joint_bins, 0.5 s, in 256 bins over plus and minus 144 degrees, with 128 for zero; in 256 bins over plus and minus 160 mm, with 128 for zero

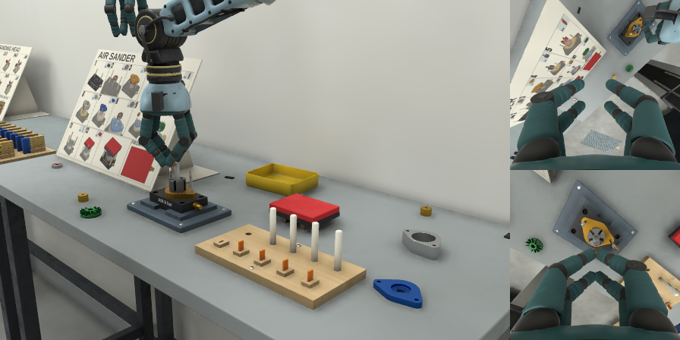R joints 74 18 -114 109 -115 70 -27, 308 -14 998, 0 -1 -100, 59 -81 1, 0, tips 19 -5 131, 19 8 131, -19 6 130, -19 -5 130. L joints 103 60 -101 129 -85 86 -72, 372 191 1212, 0 0 -100, -76 -65 0, 28, tips 18 22 131, 19 -22 131, -19 -22 131, -19 22 131. Torso joints 932. Base. Camera -238 -785 1258, 67 68 -29, 71 -70 -1

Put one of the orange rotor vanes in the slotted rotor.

128 128 128 128 128 128 128 0 128 128 128 128 128 128 128 128 128 128 128 128 128 128 128 128 128 128 128 65 128 128 128 128 128 128 128 128 128 128 128 128 128 128 128 128
